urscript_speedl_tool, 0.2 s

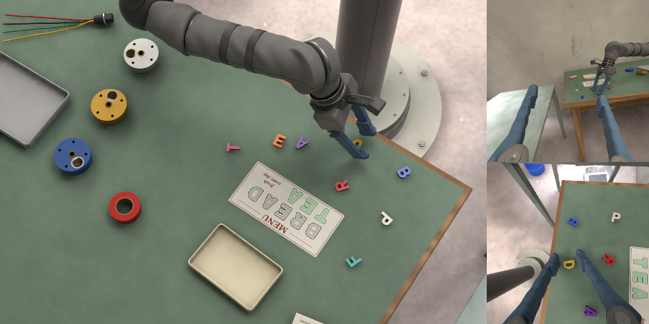R 170 1413 663, 42 90 -15, -34 0 -94, 35. L 481 1236 815, -59 7 -80, -75 32 58, 124. Camera 2265, -4 91 40, 100 4 0

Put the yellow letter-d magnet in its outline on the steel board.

speedl(in_tool([-0.020, 0.000, 0.035, 0.00, 0.00, 0.00]), a=5) # right
rq_move(183) # right
speedl(in_tool([0.000, 0.000, 0.000, 0.00, 0.00, 0.00]), a=5) # left
rq_move(0) # left
